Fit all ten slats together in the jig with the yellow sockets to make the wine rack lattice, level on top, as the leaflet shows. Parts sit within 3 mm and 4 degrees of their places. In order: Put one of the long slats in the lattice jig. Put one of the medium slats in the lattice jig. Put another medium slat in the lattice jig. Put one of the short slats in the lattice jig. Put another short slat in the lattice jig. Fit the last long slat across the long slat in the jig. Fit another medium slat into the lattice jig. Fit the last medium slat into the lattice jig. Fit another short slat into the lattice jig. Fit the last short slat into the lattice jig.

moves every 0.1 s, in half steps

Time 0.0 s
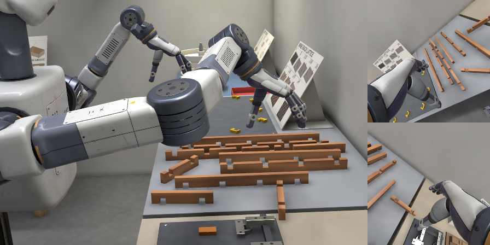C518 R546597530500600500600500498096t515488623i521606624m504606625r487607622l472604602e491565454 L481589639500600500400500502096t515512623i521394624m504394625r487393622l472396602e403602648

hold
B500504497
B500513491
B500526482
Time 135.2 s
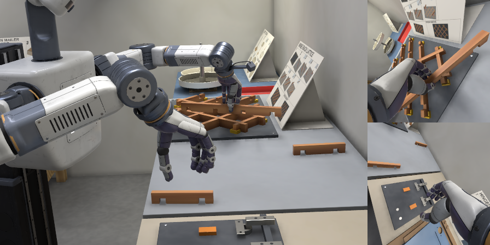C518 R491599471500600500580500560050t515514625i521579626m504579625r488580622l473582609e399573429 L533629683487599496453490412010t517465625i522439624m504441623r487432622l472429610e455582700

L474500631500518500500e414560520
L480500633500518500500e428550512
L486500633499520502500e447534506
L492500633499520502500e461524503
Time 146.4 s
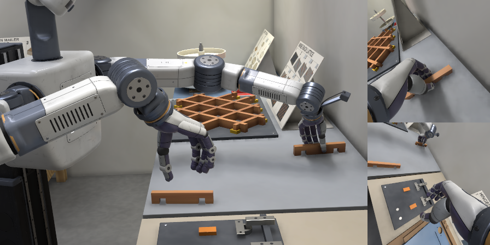C518 R491599471500600500580500560050t515514625i521579626m504579625r488580622l473582609e399573429 L600649622521598495494496400010t517465625i523439625m504440623r487432622l472429610e512585628

hold
L500482500e499482504
L497460501
L497432503
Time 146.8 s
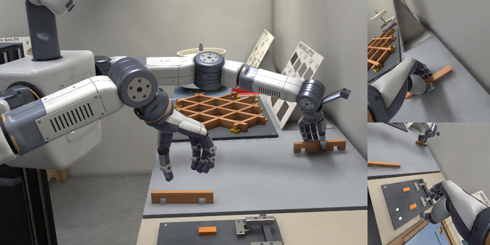C518 R491599471500600500580500560050t515514625i521579626m504579625r488580622l473582609e399573429 L600646622522598495494496400010t517465625i523439625m504440623r487432622l472429610e512582629

L489420507500502500500
L469428521498508499500
L446450538498514499500e469450616
L426464552498518499500
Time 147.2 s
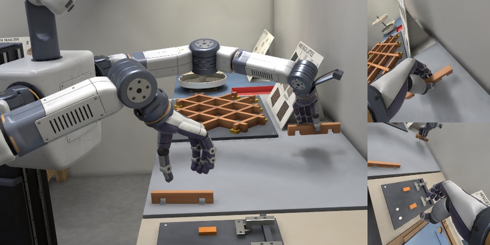C518 R491599470500600501580500560050t515514625i521579626m504579625r488580622l473582609e399573429 L594632626522597494489496401010t517465625i523439625m504440623r487432622l472429610e508573644

L407476562497522501500
L393486572497524501500
L387494576497526501500e404500644
L382498579497528501500e393508632
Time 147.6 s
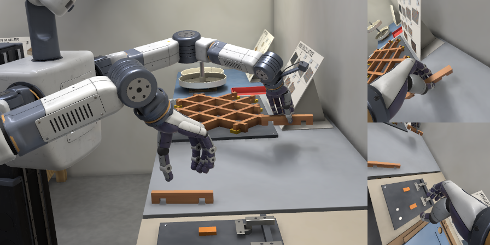C518 R491599471500600500580500560050t515514625i521579626m504579625r488580622l473582609e399573429 L574628639521597489473495404010t517465625i523439625m504440623r487432622l472429610e493570673

L383500577497528503500e383522619
L383502577497528503500e369536610
L386500576497528501500
L385502578499528502500
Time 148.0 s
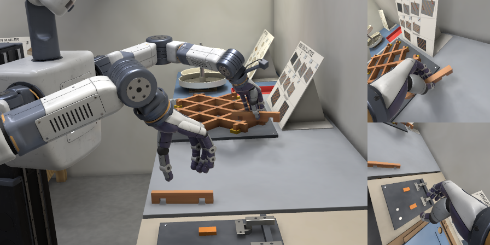C518 R491599471500600500580500560050t515514625i521579626m504579625r488580622l473582609e399573429 L550628654518597484455493411010t517465625i523439625m504440623r487432622l472429610e467576695

L385500578499528502500
L387500576497528501500e336570541
L386500576497528501500
L385502578497526503500
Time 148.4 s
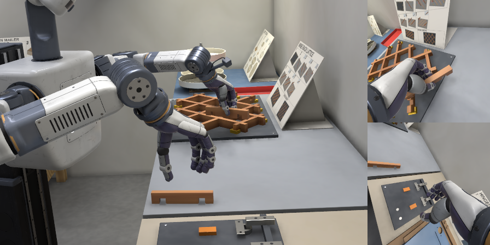C518 R491599471500600500580500560050t515514625i521579626m504579625r488580622l473582609e399573429 L527628670514597479438492422010t517465625i523439625m504440623r487432622l472429610e434590704

L387504578499526504500e335558485
L391506573499526502500e345550470
L402512565497524501500e365538462
L422518553499520502500e394520464
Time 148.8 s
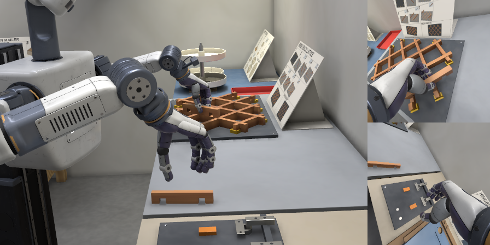C518 R491599471500600500580500560050t515514625i521579626m504579625r488580622l473582609e399573429 L504630684509597476426490434010t517465625i523439625m504440623r487432622l472429610e403600699

L443526539499514502500e426516469
L465528526500510500500
L483524513
L494514504
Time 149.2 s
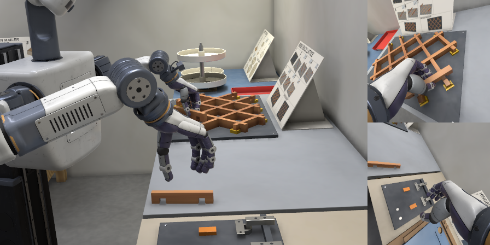C518 R491599471500600500580500560050t515514625i521579626m504579625r488580622l473582609e399573429 L496635690506597475421490440010t517465625i523439625m504440623r487432622l472429610e391602694

L500506500
hold
hold
hold
L500502500499498502500
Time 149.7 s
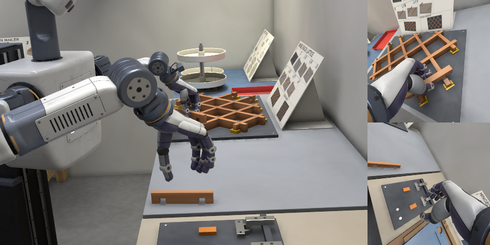C518 R491599471500600500580500560050t515514625i521579626m504579625r488580622l473582609e399573429 L496636690506597475421490440010t517465625i523439625m504440623r487432622l472429610e391602694

L500506500
L497510501
L497512501
L500512500
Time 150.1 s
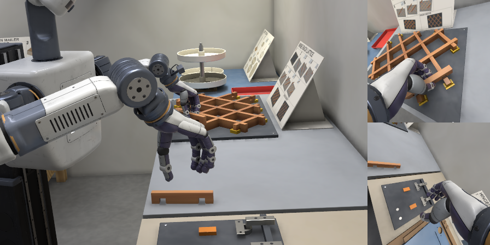C518 R491599471500600500580500560050t515514625i521579626m504579625r488580622l473582609e399573429 L495638690506597475421489439010t517465625i523439625m504440623r487432622l472429610e391602694

L500510500
L500510500
L500510500
L500510500
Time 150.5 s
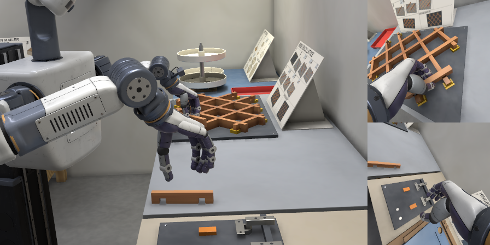C518 R491599471500600500580500560050t515514625i521579626m504579625r488580622l473582609e399573429 L496640690506597475421489439010t517465625i523439625m504440623r487432622l472429610e391603693

L500510500500498500500
L500512500
L500512500
L500512500
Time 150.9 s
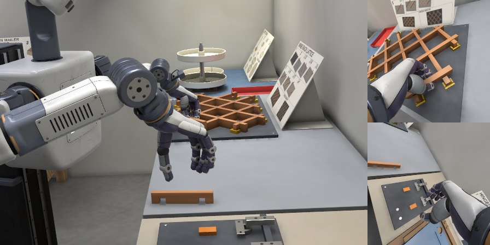C518 R491599471500600500580500560050t515514625i521579626m504579625r488580622l473582609e399573429 L495642690506597475422489439010t517465625i523439625m504440623r487432622l472429610e390603693

L500510500e499506497
L500510500e501510496
L500510500
L500512500
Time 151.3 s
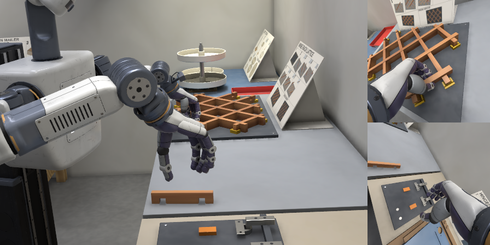C518 R491599471500600500580500560050t515514625i521579626m504579625r488580622l473582609e399573429 L495644690506597475422489438010t517465625i523439625m504440623r487432622l472429610e390604693

L500510500e499488504
L500510500e498478506
L500510500e500476506
L500508500e499484504
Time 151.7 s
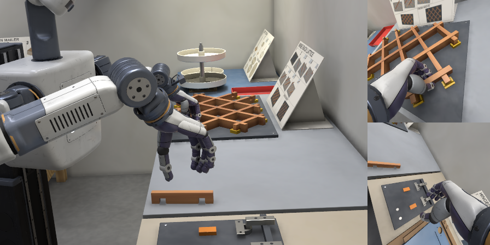C518 R491599471500600500580500560050t515514625i521579626m504579625r488580622l473582609e399573429 L496646690506597475422489439010t517465625i523439625m504440623r487432622l473429610e390601694

hold
L500504500
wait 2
Lt500482494i499509497m500507497
Lt500495499i500503499m500502499
Lt500501500i500499500m500499500r500499500l500499500
Lt500503500i500496500m500497500r500496500l500496500
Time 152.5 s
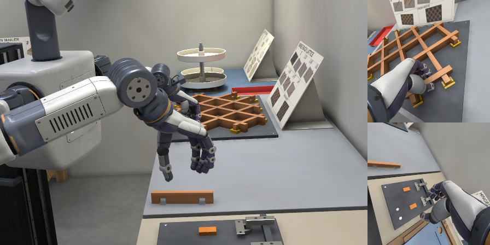C518 R491599471500600500580500560050t515514625i521579626m504579625r488580622l473582609e399573429 L496647690506597475422489439014t517467626i523437625m504439623r487431622l473429610e390600694

L500502500t500506499i500494500m500494500r500494500l500494500
L500496500t499510498i499491500m500490501r500496500l500493500
L500480500t498507499i499496501m500494502r500501500l500494499
L501460498500502500500t498503500i499501501m500500502r500504500l500498499
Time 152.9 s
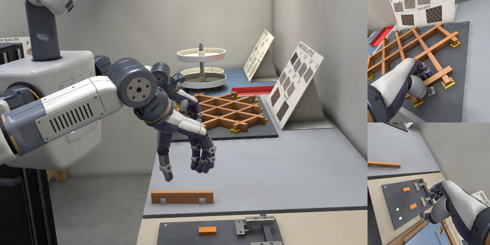C518 R491599471500600500580500560050t515514625i521579626m504579625r488580622l473582609e399573429 L496644690506597475422489439030t516475624i522430625m504430625r487428622l473421609e390600694

L507440492502506501500i499503500m500502501r500505500l500503500e509486510
L519428481502512501500l499507500e530484517
L549436454506528500500l500508500e559480530
L575454423511544498500l500505500e593474538
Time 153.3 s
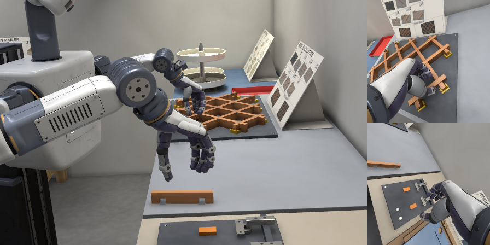C518 R491599471500600500580500560050t515514625i521579626m504579625r488580622l473582609e399573429 L502631684503598478414491450028t515475625i521433625m504432625r487432622l473428609e396596697

L588474402514554497500e612476536
L587484393512556496500e617474529
L583490387513558494500e618474521
L573496386511558493500e615472512
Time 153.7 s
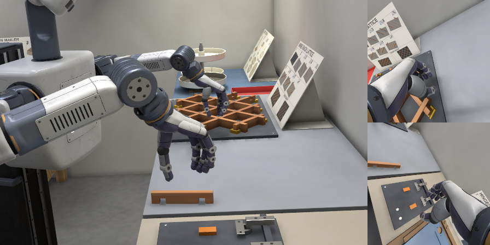C518 R491599471500600500580500560050t515514625i521579626m504579625r488580622l473582609e399573429 L517628665499599486402496482028t515475625i521433625m504432625r487432622l473429609e419591704

L566498381510558491500e609470505
L557500376510558489500e610470495
L544502371509558488500
L533500367507558488500
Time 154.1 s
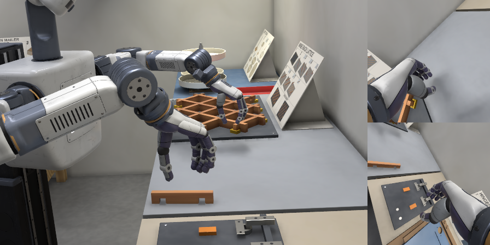C518 R491599471500600500580500560050t515514625i521579626m504579625r488580622l473582609e399573429 L530628637502600494404503528028t515475625i521433625m504432625r487432622l473429609e442585704

L515500365505558487500
L502500365505556487500
L485500365503556486500
L473500369501558485500
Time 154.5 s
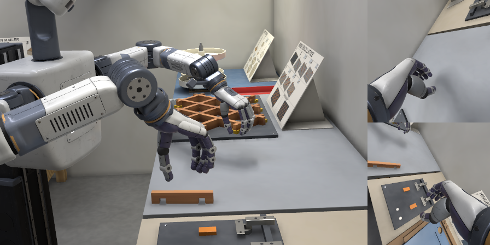C518 R491599471500600500580500560050t515514625i521579626m504579625r488580622l473582609e399573429 L530628610509600496423510563028t515475625i521433625m504432625r487432622l473429609e461579698

L456500374499558485500
L444500378499558485500e562482463
L433500385498558487500e560482464
L425498388497558486500e560484458
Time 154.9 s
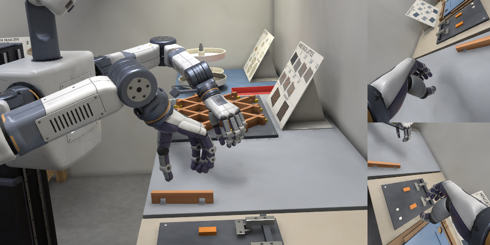C518 R491599471500600500580500560050t515514625i521579626m504579625r488580622l473582609e399573429 L521628588516598492451515586028t515475625i521433625m504432625r487432622l473429609e474576691

L417502394494558487500e557490453
Re500500500 L411506398493558489500
L407508405491556488500
L407512411491556490500
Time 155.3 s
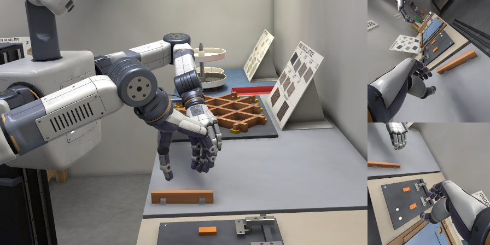C518 R491599471500600500580500560050t515514625i521579626m504579625r488580622l473582609e399573429 L504629567519596481491521597028t515475625i521433625m504432625r487432622l473429609e487573680

L414520426490550492500
L430522441492540493500
L445526457493530495500
L461528471494520498500
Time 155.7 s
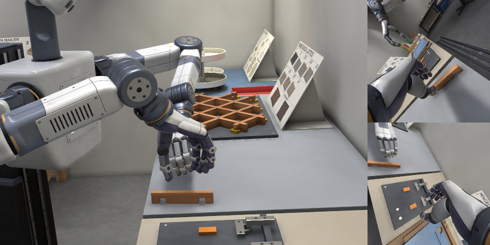C518 R491599471500600500580500560050t515514625i521579626m504579625r488580622l473582609e399573429 L487634553516594470523526594028t515475625i521433625m504432625r487432622l473429609e496575669

L479524486498512499500
L493516495
hold
hold
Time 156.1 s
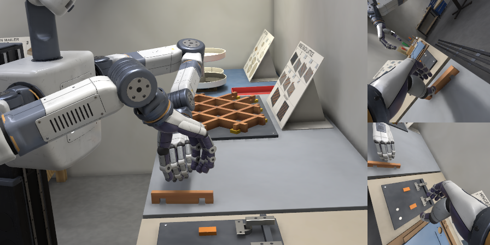C518 R491599471500600500580500560050t515514625i521579626m504579625r488580622l473582609e399573429 L486637551516594469526526593028t515475625i521433625m504432625r487432622l473429609e498577667

L500500500
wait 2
Lt501486499i500491500m500493500r501491500l501491500
hold
Lt502485498i500491500m500492500r500491500l501493500
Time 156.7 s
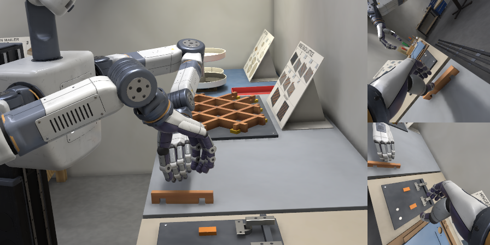C518 R491599471500600500580500560050t515514625i521579626m504579625r488580622l473582609e399573429 L486637551516594469526526593024t516465624i521426625m504427625r488425622l473422609e498577667

Lt501492499i500493500m500492500r499492500l500495500
Ll499496500
Lm500496500l499496500
Ll499497500
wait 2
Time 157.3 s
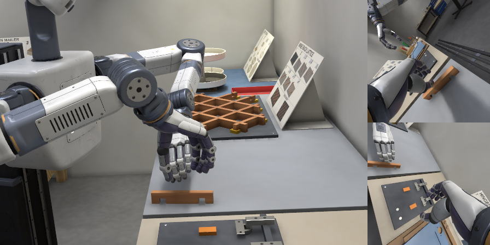C518 R491599471500600500580500560050t515514625i521579626m504579625r488580622l473582609e399573429 L486637551516594469526526593023t517457623i521419625m504418625r487417622l473415609e498577667

L500512500
L500526500
L500544500
L500554500
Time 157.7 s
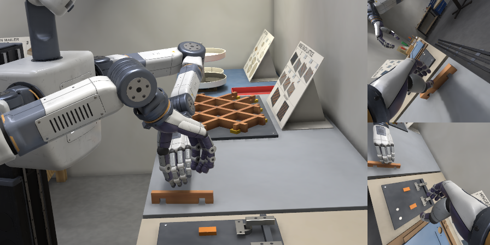C518 R491599471500600500580500560050t515514625i521579626m504579625r488580622l473582609e399573429 L486642551516594469526526593023t517457623i521419625m504418625r487417622l472415609e498581667

L500550500
L500540500
L500524500
L500512500
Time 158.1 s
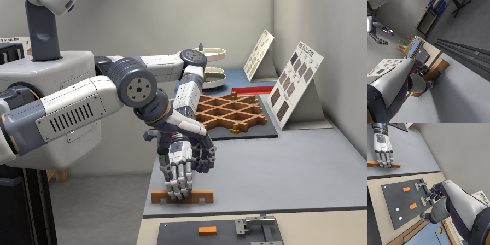C518 R491599471500600500580500560050t515514625i521579626m504579625r488580622l473582609e399573429 L486650551515594469526526593023t517457623i521419625m504418625r487417622l472415609e498587666

L500504500
L500502500
hold
hold
Lt504479489i500507501m500507501
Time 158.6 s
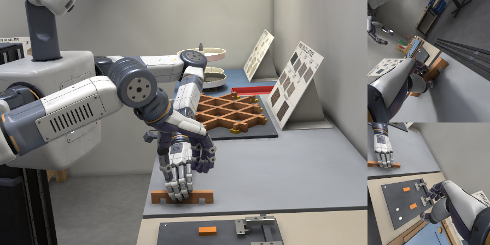C518 R491599471500600500580500560050t515514625i521579626m504579625r488580622l473582609e399573429 L486651551516594469526526593023t517457623i521419625m504418625r487417622l472415609e498588666

Lt505474486i502506501m499506502
Lt505476484i501512498m499511497
Lt505477482i502513499m499512497
Lt503478482
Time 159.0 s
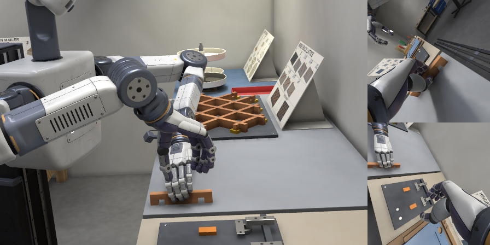C518 R491599471500600500580500560050t515514625i521579626m504579625r488580622l473582609e399573429 L486651551516594469526526593008t521444617i523419626m503422626r487417622l472415609e498588666

Lt502478481i501514499m500510498
Lt501479482
Lt501480483i499514499
hold
hold
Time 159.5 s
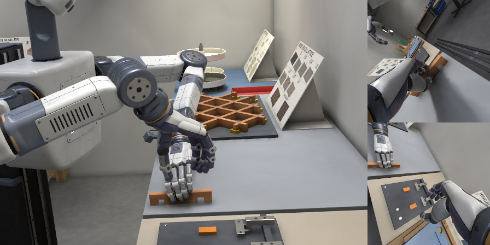C518 R491599471500600500580500560050t515514625i521579626m504579625r488580622l473582609e399573429 L486651551516594469526527593008t522442615i524418626m502422626r487417622l472415609e498587666

L500480500
L502458501
L510436502498498499500
L523428508498492499500
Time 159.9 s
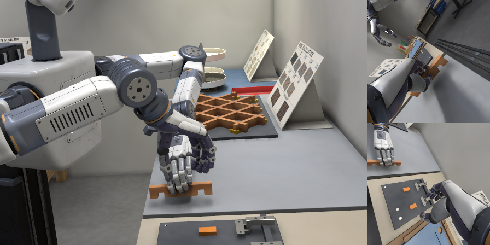C518 R491599471500600500580500560050t515514625i521579626m504579625r488580622l473582609e399573429 L486645551516594469526527593008t522442615i524418626m502422626r487417622l472415609e498582667

L554432532500480500500
L581446563500470500500
L586466591497464501500
L580480609497462501500e405498593
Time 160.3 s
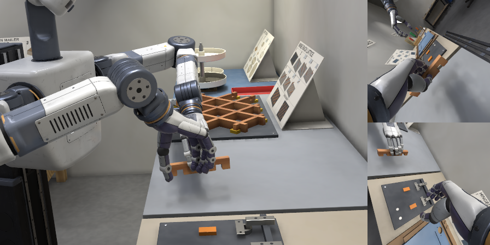C518 R491599470500600500580500560050t515514625i521579626m504579625r488580622l473582609e399573429 L501632563521593471508528596008t522442615i524418626m502422626r487417622l472415609e488576680

L567490620498462499500e394508589
L562494624500460500500
L554498628500460500500
L549500630500460500500
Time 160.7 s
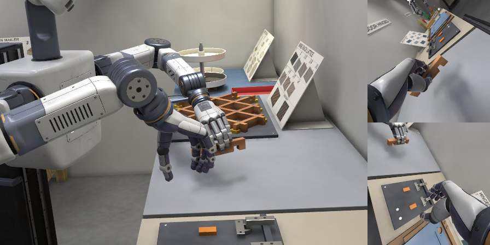C518 R491599471500600500580500560050t515514625i521579626m504579625r488580622l473582609e399573429 L513631588528593477482529594008t522442615i524418626m502422626r487417622l472415609e465579696

L544502631501462498500
L543502634501460498500e383534535
L539500633499460497500
L537498632498460499500
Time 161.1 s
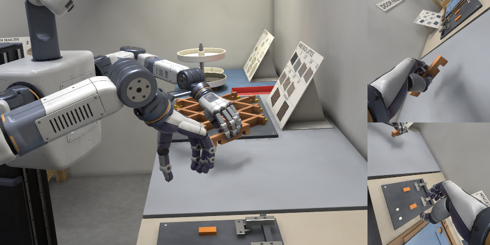C518 R491599471500600500580500560050t515514625i521579626m504579625r488580622l473582609e399573429 L522631615534593485457530585008t522442615i524418626m502422626r487417622l472415609e442585704

L535500634500462500500
L534502636500462500500e427518503
L532500635501460498500e434520500
L530498634501460498500e446516497
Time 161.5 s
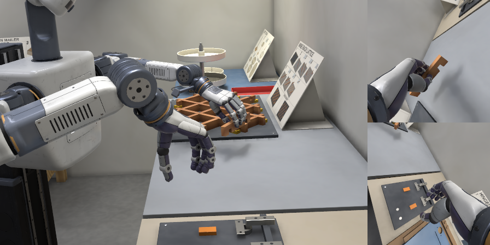C518 R491599471500600500580500560050t515514625i521579626m504579625r488580622l473582609e399573429 L529631643538592494436531570008t522442615i524418626m502422626r487417622l472415609e426589705

L529500634501460498500e456508497
L528500635500460500500e465508498
L527500637501460498500e475504498
L525500637501462498500e482506498
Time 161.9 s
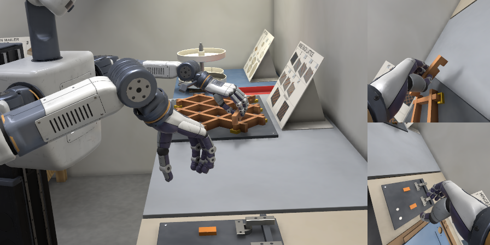C518 R491599471500600500580500560050t515514625i521579626m504579625r488580622l473582609e399573429 L535631671539592504419532550008t522442615i524418626m502422626r487417622l472415609e419591704

L523500636501462498500e490504498
L523500636501460498500e498504499
L522500633501460498500e508498501
L522498633501460498500e515502501
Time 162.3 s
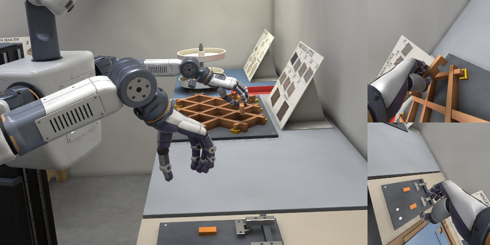C518 R491599471500600500580500560050t515514625i521579626m504579625r488580622l473582609e399573429 L538631695537592513410532529008t522442615i524418626m502422626r487417622l472415609e418591704

L523498636501460498500
L522498635501462496500
L522500635501462496500e537496503
L522500635503460499500e546498502
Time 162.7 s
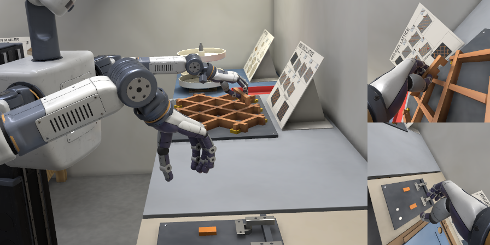C518 R491599471500600500580500560050t515514625i521579626m504579625r488580622l473582609e399573429 L543631727533591523406534500008t522442615i524418626m502422626r487417622l472415609e423590704

L521500637503460499500
L520500635503460499500
L519500636503460499500
L521504631503462499500
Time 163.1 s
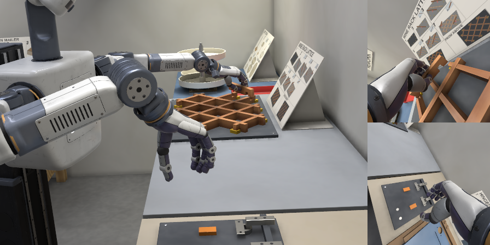C518 R491599471500600500580500560050t515514625i521579626m504579625r488580622l473582609e399573429 L545631752526591531409534477008t522442615i524418626m502422626r487417622l472415609e435588704

L518510617503466499500
L517516595503472499500
L512522572503480499500
L510524548503486497500
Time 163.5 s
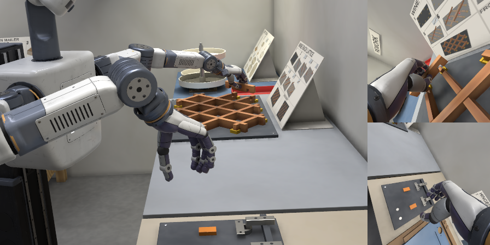C518 R491599471500600500580500560050t515514625i521579626m504579625r488580622l473582609e399573429 L548635776519591536417534457007t522442615i524417626m502422626r487417622l472415609e454583701

L506518525
L503512510
L501506503502500501500
hold
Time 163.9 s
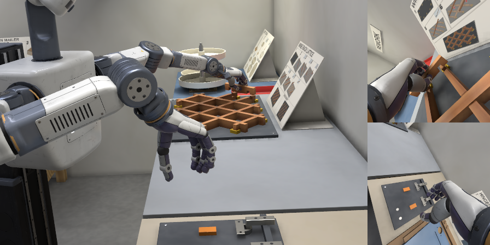C518 R491599471500600500580500560050t515514625i521579626m504579625r488580622l473582609e399573429 L548638779519591538418536455007t522442615i524418626m502422626r487417622l472415609e459582699

hold
hold
hold
hold
L499502502497498503500
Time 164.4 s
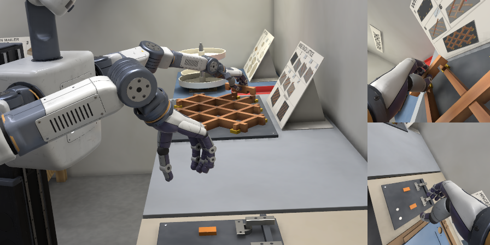C518 R491599471500600500580500560050t515514625i521579626m504579625r488580622l473582609e399573429 L548638779519591538418536455007t522442615i524417626m502422626r487417622l472415609e460582699

L502504501492500505500
L504502499489502507500
L504502499492502505500
L503504499
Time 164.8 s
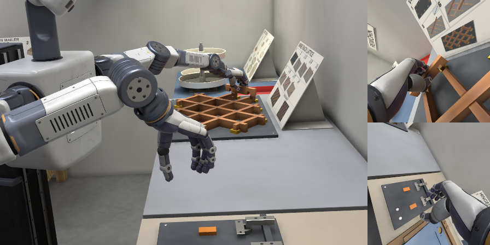C518 R491599471500600500580500560050t515514625i521579626m504579625r488580622l473582609e399573429 L549639779515593532417529453007t522442615i524417626m502422626r487417622l472415609e465582696

L500508500
L499510502
L499512502
L500512500
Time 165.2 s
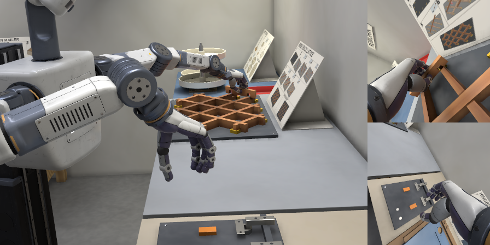C518 R491599471500600500580500560050t515514625i521579626m504579625r488580622l473582609e399573429 L549641779515594532417529453007t522442615i524417626m502422626r487417622l472415609e467584695

L501510498
L501510498
L500510500
L500512500
